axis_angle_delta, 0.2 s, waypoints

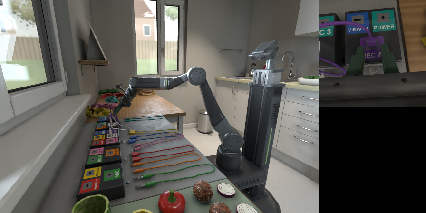R 721 -290 822, 68 -1 -73, 0 -100 0, 27. Base. Camera 712 714 1103, -27 -93 -25, -96 28 -2

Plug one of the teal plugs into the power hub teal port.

position: -4.1 -0.8 2.7; rotation: 0.81 0.21 -0.55 0.4
base: 0.0 0.0 0.0
